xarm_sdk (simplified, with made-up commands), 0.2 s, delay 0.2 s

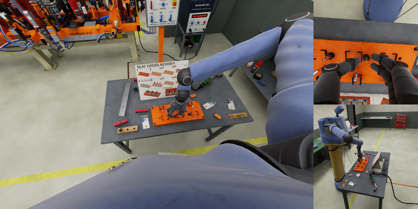R 491 -210 70, 1 1 -100, -1 100 1, 28, tips 0 -26 177, 15 24 178, -15 25 178. Base. Head -8 58. Camera 125 -16 838, 52 -7 -85, -14 -99 0
arm.set_servo_cartesian([491.1, -210.5, 70.0, 179.4, 0.8, -179.6])
arm.set_gripper_position(156)
arm.move_thumb(0.0, -26.1, 176.7)
arm.move_index(15.2, 24.0, 178.4)
arm.move_middle(-15.2, 24.6, 178.5)
base.move(0.0, 0.0, 0.0)
head.move(-7.9, 58.1)

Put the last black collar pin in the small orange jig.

arm.set_servo_cartesian([483.7, -152.7, 124.3, 179.5, 0.8, -179.5])
arm.set_gripper_position(167)
arm.move_thumb(0.0, -27.1, 176.7)
arm.move_index(15.2, 25.2, 178.3)
arm.move_middle(-15.2, 25.8, 178.5)
